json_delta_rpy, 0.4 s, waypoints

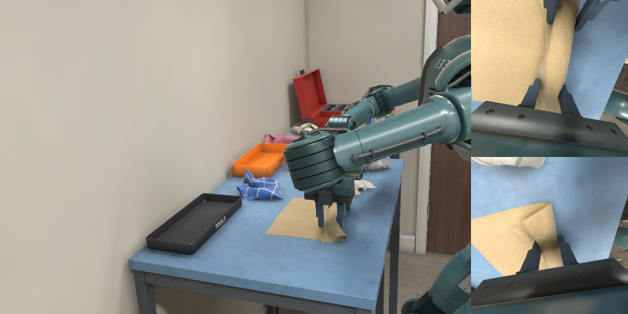R 352 -62 20, -1 18 -98, -100 0 1, 34. L 353 53 20, 1 -17 -98, -100 2 -1, 36. Base. Camera 142 1076 499, 39 -88 -28, -92 -39 -7

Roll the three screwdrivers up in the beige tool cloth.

{"right": {"position": {"x": 0.1, "y": 0.1, "z": 0.1}, "rotation": {"roll": 0.0, "pitch": 0.1, "yaw": 0.0}}, "left": {"position": {"x": 0.0, "y": 0.1, "z": 0.0}, "grip": 0.34}}
